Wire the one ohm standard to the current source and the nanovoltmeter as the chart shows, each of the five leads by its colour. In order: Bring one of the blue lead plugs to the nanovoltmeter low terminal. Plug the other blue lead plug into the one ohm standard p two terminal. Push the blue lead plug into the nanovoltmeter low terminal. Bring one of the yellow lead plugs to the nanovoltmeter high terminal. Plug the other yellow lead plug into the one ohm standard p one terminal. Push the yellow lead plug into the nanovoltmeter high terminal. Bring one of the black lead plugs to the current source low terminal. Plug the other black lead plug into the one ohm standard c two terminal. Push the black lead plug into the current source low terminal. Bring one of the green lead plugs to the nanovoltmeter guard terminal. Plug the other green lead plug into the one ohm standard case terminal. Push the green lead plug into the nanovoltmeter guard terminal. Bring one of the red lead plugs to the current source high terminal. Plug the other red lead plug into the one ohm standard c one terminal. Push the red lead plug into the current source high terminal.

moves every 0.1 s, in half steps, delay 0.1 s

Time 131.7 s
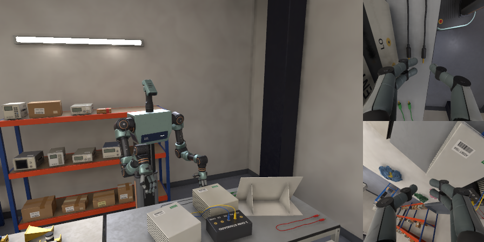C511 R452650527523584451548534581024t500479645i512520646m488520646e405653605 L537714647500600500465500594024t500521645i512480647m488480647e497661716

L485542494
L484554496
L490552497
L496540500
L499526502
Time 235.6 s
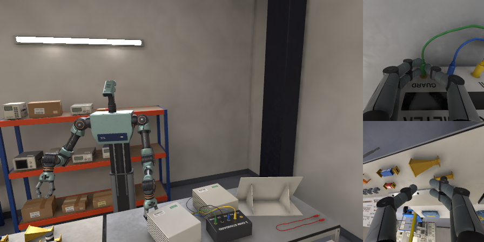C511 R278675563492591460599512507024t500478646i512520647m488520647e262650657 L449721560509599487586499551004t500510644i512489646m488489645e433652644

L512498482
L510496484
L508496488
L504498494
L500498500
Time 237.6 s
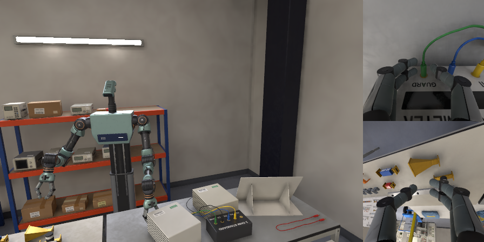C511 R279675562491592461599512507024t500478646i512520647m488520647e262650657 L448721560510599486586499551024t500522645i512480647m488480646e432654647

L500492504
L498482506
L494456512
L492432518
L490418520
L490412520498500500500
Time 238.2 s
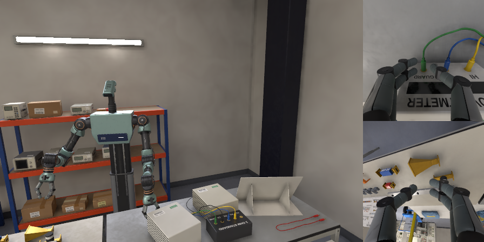C511 R279675562491592461599512507024t500478646i512520647m488520647e262650657 L447712562510598486586499551024t500522645i512480647m488480646e432655650

L490404518488502500500
L492398516476504501500
L494394516468504501500
L498398516464502503500
L498412512474502503500
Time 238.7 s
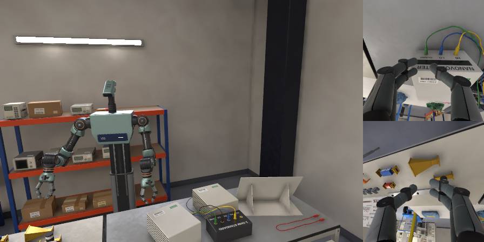C511 R279675562491592461599512507024t500478646i512520647m488520647e262650657 L444686566509595470587507548024t500522645i512480647m488480646e434658658

L500434506
L502462500
hold
hold
L500498504
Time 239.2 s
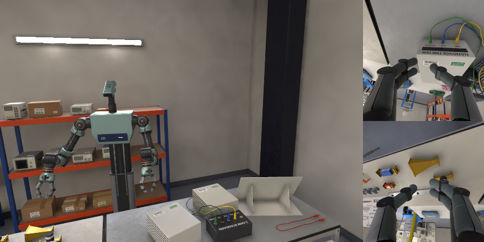C511 R279675562491592461599512507024t500478646i512520647m488520647e262650657 L444672567508591459588513546024t500521645i512480647m488480646e439657660

L500498504498498500500
L502498504498484506500
L504500502498470514500
L506500500496452520500
L506502500495442526500
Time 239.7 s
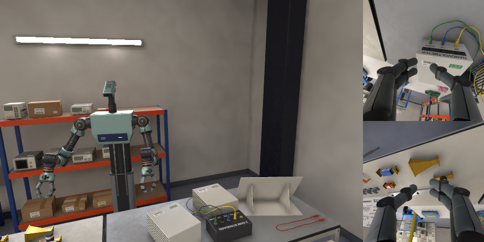C511 R279675563491592461599512507024t500478646i512520647m488520647e262650657 L444672567508591459581518556024t500521645i512480647m488480646e439657660

L506502502495438528500
L508500502493436528500
L508500502493434528500
L506502502493434530500
L506502502493434528500
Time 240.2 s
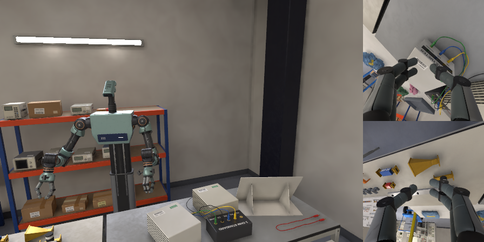C511 R279675562491592461599512507024t500478646i512520647m488520647e262650657 L446672567509591459531536588024t500521645i512480647m488480646e440657660

L506502502493434528500
L506500502493434530500
L506500502493436528500
L508500502493436528500
L508502502493436528500
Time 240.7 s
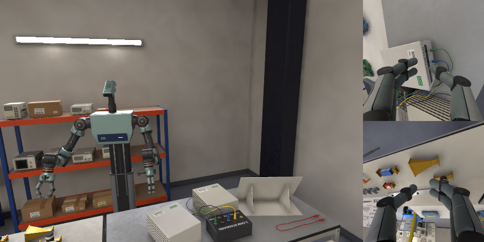C511 R279675562491592461599512507024t500478646i512520647m488520647e262650657 L448673566510591459465541584024t500521645i512480647m488480646e441657661

L508502502491434528500
L506502502491434528500
L506500502493436530500
L506500502493436528500
L506500502493446524500
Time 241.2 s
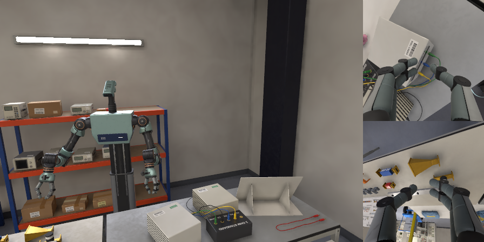C511 R279675562491592461599512507024t500478646i512520647m488520647e262650657 L449674566510591459415529544024t500521645i512480647m488480646e443657661

L504500502496460518500
L504498502498478510500
hold
L500498502
hold
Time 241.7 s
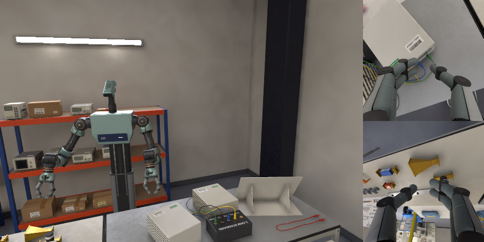C511 R279675562491592461599512507024t500478646i512520647m488520647e262650657 L450674566510591460403518515024t500521645i512480647m488480646e444656661

hold
B499503499
B497507498
B494513497
B491518496
B488524495
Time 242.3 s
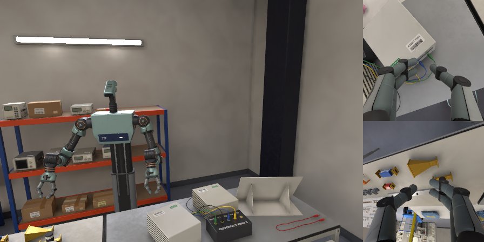C511 R281676565491592461599512506024t500478646i512520647m488520647e264650659 L452674567510591460403518516024t500521645i512480647m488480646e446656662

B486529494
B484535493
B483538492
B481542491
B478547489
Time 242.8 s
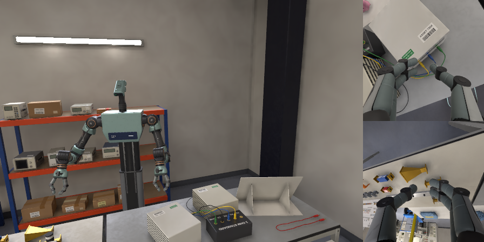C511 R295675577490592461599512503024t500478646i512520647m488520647e279650670 L467674575509591459403518518024t500521645i512480647m488480646e461656669

B477550488
B475555488
B474556488
B472560487
B472562486
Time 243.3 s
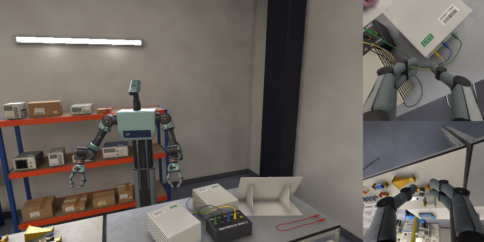C511 R318675596488592461599512499024t500478646i512520647m488520647e305650689 L489674586507591459404518523024t500521645i512480647m488480646e487656680

B472564486
B470566486
B469566485
B469566485
B470567485
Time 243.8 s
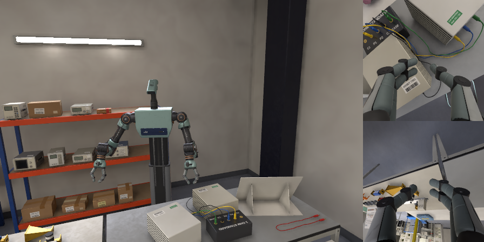C511 R346675617486592462599512494024t500478646i512520647m488520647e338650710 L517674598505591458406518528024t500521645i512480647m488480646e519656692

B469569485
B470567486
B470565486
B470565486
B472562486
